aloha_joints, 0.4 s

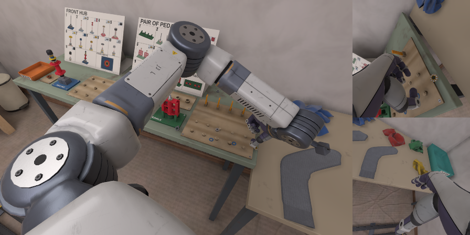R joints 62 101 -41 120 -89 72 -156, 426 -441 254, 0 0 -100, 100 0 0, 96, tips 15 -12 123, 21 106 124, 4 106 125, -13 107 122, -28 104 102. L joints 97 23 -114 99 61 -95 98, 556 158 45, -17 34 -92, -90 -44 0, 17, tips 17 -25 106, 17 -69 108, 6 -44 74, -10 -40 66, -21 -39 60. Torso joints 677. Base. Head 47 46. Camera 105 59 534, 47 51 -72, 74 -68 0
[1.689, 0.395, -1.993, 1.727, 1.058, -1.667, 1.707, 0.17, 0.017, -0.025, 0.106, 0.017, -0.069, 0.108, 0.006, -0.044, 0.074, -0.010, -0.040, 0.066, -0.021, -0.039, 0.060, 1.081, 1.759, -0.719, 2.100, -1.560, 1.249, -2.719, 1.00, 0.015, -0.012, 0.123, 0.021, 0.106, 0.124, 0.004, 0.106, 0.125, -0.013, 0.107, 0.122, -0.028, 0.104, 0.102, 0.677, 0.000, 0.000, 0.000, 0.828, 0.800]

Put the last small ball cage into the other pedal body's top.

[1.658, 0.312, -1.990, 1.645, 1.048, -1.661, 1.673, 0.17, 0.017, -0.024, 0.106, 0.017, -0.069, 0.108, 0.006, -0.044, 0.074, -0.010, -0.040, 0.066, -0.021, -0.039, 0.059, 1.081, 1.760, -0.720, 2.100, -1.559, 1.246, -2.720, 1.00, 0.015, -0.012, 0.123, 0.021, 0.106, 0.124, 0.004, 0.106, 0.125, -0.013, 0.107, 0.122, -0.028, 0.104, 0.102, 0.677, 0.000, 0.000, 0.000, 0.827, 0.800]
